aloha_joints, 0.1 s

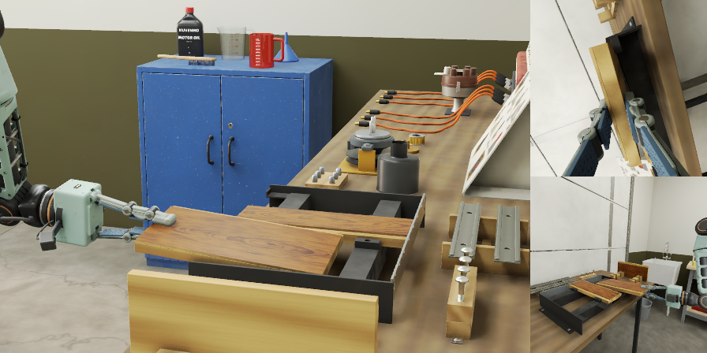R joints 30 68 24 135 -17 -98 68, 572 -11 81, 100 -1 -9, -9 8 -99, 19. Torso joints 389. Base. Camera 1087 -1216 521, -26 93 -26, 96 27 0
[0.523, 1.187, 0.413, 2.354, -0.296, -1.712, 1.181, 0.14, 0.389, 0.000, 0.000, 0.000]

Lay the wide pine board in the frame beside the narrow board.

[0.521, 1.208, 0.406, 2.334, -0.319, -1.739, 1.183, 0.00, 0.389, 0.000, 0.000, 0.000]
